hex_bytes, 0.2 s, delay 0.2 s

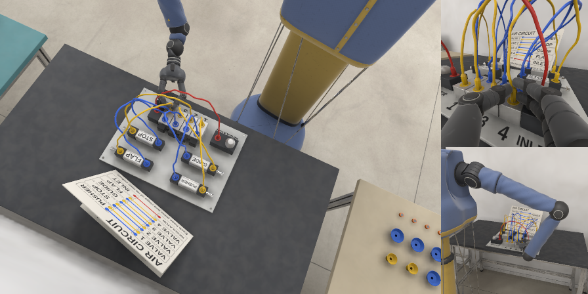R -95 1170 584, -4 15 -99, -100 1 4, 2, tips 0 -15 176, 15 4 177, -15 13 178. Base. Camera 1251, 10 94 32, 99 -10 0

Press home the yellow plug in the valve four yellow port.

800800800800800800DAC8006FE85680091783C8008DF83C800800800
